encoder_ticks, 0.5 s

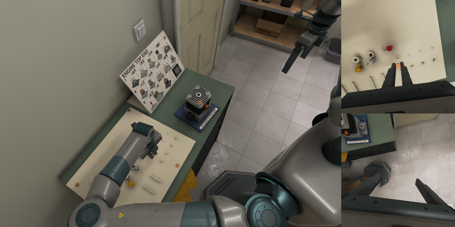R joints 159 -16 130 133 35 51 109, 353 -399 328, 0 0 -100, 0 -100 0, 128. L joints 104 58 -120 119 -93 71 71, 511 333 67, 0 0 -100, 20 -98 0, 17. Torso joints 742. Base. Camera 168 412 988, 44 -27 -86, -62 -78 -6
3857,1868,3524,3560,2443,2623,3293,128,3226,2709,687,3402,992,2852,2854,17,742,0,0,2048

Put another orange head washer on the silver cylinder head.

3858,1867,3525,3561,2443,2623,3293,128,3275,2537,758,3361,1105,2897,2959,0,742,0,0,2048
